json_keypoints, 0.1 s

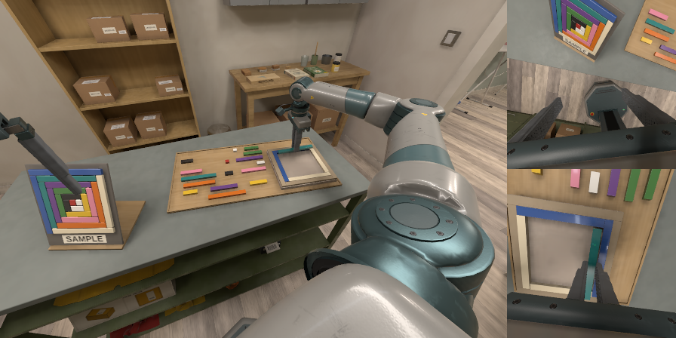R 519 -635 924, -3 -7 -100, 88 -48 0, 17. L 494 123 1183, 0 0 -100, 0 -100 0, 128. Base. Head -40 44. Camera 118 -55 1440, 55 -46 -70, -64 -77 0
{"right": {"points": [523.0, -626.8, 1043.6, 502.9, -625.9, 923.9, 535.1, -643.4, 924.0]}, "left": {"points": [494.2, 123.1, 1303.4, 494.1, 49.3, 1183.3, 493.9, 197.3, 1183.5]}, "base": [0.0, 0.0, 0.000], "head": [-0.692, 0.765]}

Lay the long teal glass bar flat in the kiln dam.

{"right": {"points": [524.0, -628.0, 1037.2, 511.8, -630.2, 917.4, 529.4, -639.6, 917.5]}, "left": {"points": [494.0, 123.2, 1303.4, 494.0, 49.2, 1183.4, 493.8, 197.2, 1183.5]}}
